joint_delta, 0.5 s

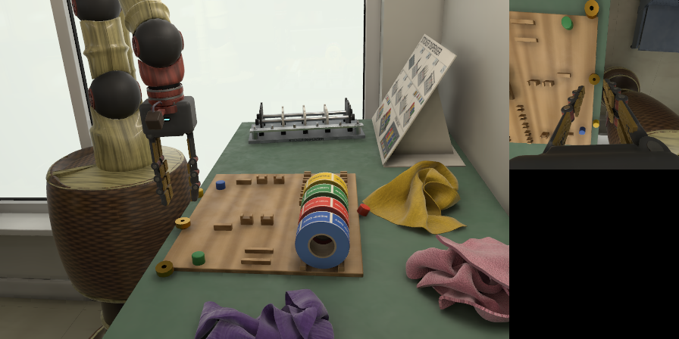R joints 48 -8 31 109 1 48 -149, 321 -313 84, 0 2 -100, -98 -18 0, 40. Torso joints 91. Camera 690 -1101 450, -25 90 -36, 97 24 -7

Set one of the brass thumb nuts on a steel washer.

R507517511493492474498500
